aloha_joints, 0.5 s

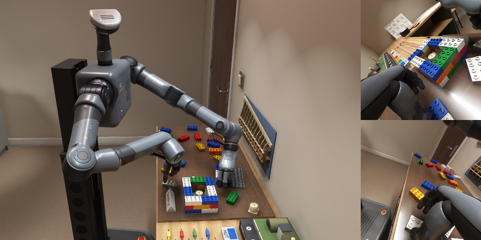R joints 1 67 -28 133 85 -62 -32, 340 -160 64, -21 3 -98, 20 98 -1, 42, tips 17 18 124, 26 76 124, 6 76 125, -13 40 67. L joints 66 1 -56 45 87 -62 -57, 582 -163 57, 0 -1 -100, 14 99 -1, 43, tips 17 -17 124, 26 -76 125, 6 -76 125, -13 -40 67. Torso joints 741. Base. Camera 477 -1283 825, -7 91 -40, 100 8 2
[1.153, 0.021, -0.980, 0.786, 1.511, -1.082, -0.988, 0.44, 0.017, -0.017, 0.124, 0.026, -0.076, 0.125, 0.006, -0.076, 0.125, -0.013, -0.040, 0.067, 0.023, 1.176, -0.491, 2.328, 1.480, -1.075, -0.556, 0.44, 0.017, 0.018, 0.124, 0.026, 0.076, 0.124, 0.006, 0.076, 0.125, -0.013, 0.040, 0.067, 0.741, 0.000, 0.000, 0.000]

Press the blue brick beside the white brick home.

[1.180, -0.068, -0.955, 0.583, 1.548, -1.068, -1.118, 0.43, 0.017, -0.018, 0.123, 0.027, -0.076, 0.125, 0.006, -0.076, 0.125, -0.013, -0.040, 0.067, 0.037, 1.168, -0.493, 2.311, 1.491, -1.084, -0.563, 0.44, 0.017, 0.017, 0.123, 0.026, 0.076, 0.124, 0.006, 0.076, 0.125, -0.013, 0.040, 0.066, 0.739, 0.000, 0.000, 0.000]
